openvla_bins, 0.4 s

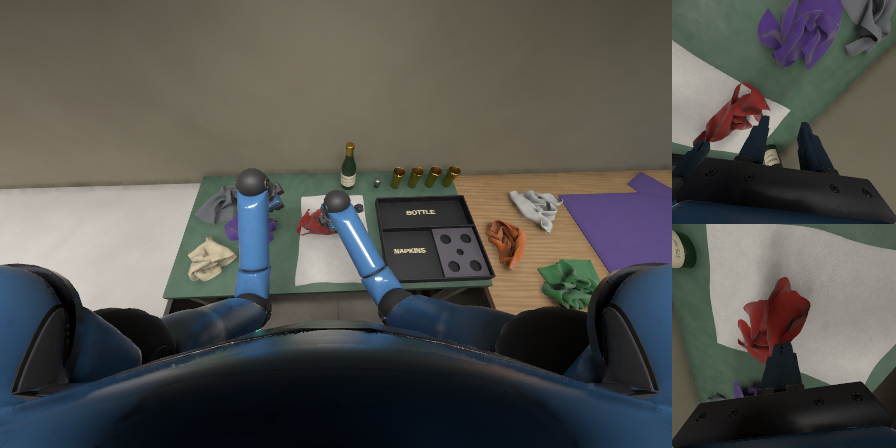R -23 0 848, -11 27 96, 40 89 -20, 2. L -208 -81 780, 0 9 100, -51 -86 7, 41. Base. Head 0 60. Camera 915, 0 -50 -87

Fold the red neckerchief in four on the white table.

126 108 99 147 119 131 0 128 128 128 128 128 128 111 128 128 128 128 128
